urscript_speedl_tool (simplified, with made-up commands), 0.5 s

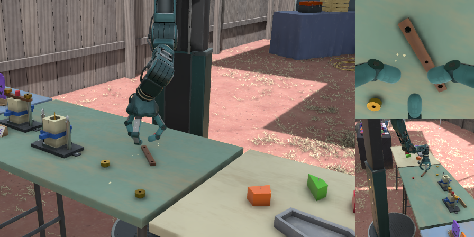R -102 506 1242, -2 100 -4, 73 -1 -68, 37, tips 0 -28 136, 23 13 136, -22 13 136. Base. Camera 555, 1 32 95, 100 -2 0

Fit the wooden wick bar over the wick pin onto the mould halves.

speedl(in_tool([0.013, 0.013, 0.039, 0.03, 0.06, 0.03]), a=5)
rq_move(186)
set_thumb([0.000, 0.000, 0.000])
set_index([0.000, 0.000, 0.000])
set_middle([0.000, 0.000, 0.000])
set_base([0.000, 0.000, 0.000])
